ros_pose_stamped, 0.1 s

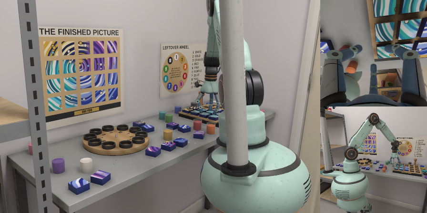R 238 -417 927, 0 0 -100, -76 -65 0, 61, tips 0 -39 146, 33 19 146, -34 19 146. Base. Camera -272 890 1297, 50 -83 -25, -85 -52 2
pose: {position: {x: 0.2382, y: -0.4170, z: 0.9266}, orientation: {x: -0.910, y: 0.416, z: 0.001, w: 0.000}}
gripper: {position: 0.0613}
thumb: {thumb_x: 0.0000, thumb_y: -0.0386, thumb_z: 0.1461}
index: {index_x: 0.0334, index_y: 0.0190, index_z: 0.1461}
middle: {middle_x: -0.0337, middle_y: 0.0193, middle_z: 0.1463}
base: {forward: 0.0000, left: 0.0000, turn_left: 0.000}

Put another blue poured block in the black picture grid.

pose: {position: {x: 0.2559, y: -0.3606, z: 0.9276}, orientation: {x: -0.923, y: 0.384, z: 0.004, w: 0.003}}
gripper: {position: 0.0614}
thumb: {thumb_x: 0.0000, thumb_y: -0.0387, thumb_z: 0.1461}
index: {index_x: 0.0339, index_y: 0.0187, index_z: 0.1461}
middle: {middle_x: -0.0333, middle_y: 0.0187, middle_z: 0.1462}
